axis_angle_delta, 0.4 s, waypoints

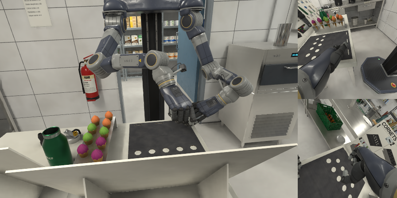R 587 37 122, -1 0 -100, 86 50 -1, 23, tips 16 19 108, 17 72 107, 6 43 74, -10 40 66, -21 39 59. L 393 173 28, -44 -14 -89, -25 97 -3, 28, tips 55 -104 74, 26 -141 101, 5 -154 102, -18 -145 97, -39 -121 88. Base. Camera 1067 -94 434, -91 4 -40, 7 100 -4

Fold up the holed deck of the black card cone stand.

right position: 1.7 1.4 -7.6; rotation: 0.55 -0.81 -0.20 0.6; gripper: 1.3; thumb: 0.1 0.9 -0.4; index: 0.2 -0.8 -0.3; middle: 0.0 0.1 -0.2; ring: 0.0 0.0 -0.3; little: 0.0 0.0 -0.3
left position: 0.0 0.0 0.0; gripper: 2.8; thumb: 0.0 0.0 0.0; index: 0.1 -0.2 -0.3; middle: 0.0 0.1 0.0; ring: 0.0 0.0 0.0; little: 0.0 -0.2 -0.3
base: 0.0 0.0 0.0
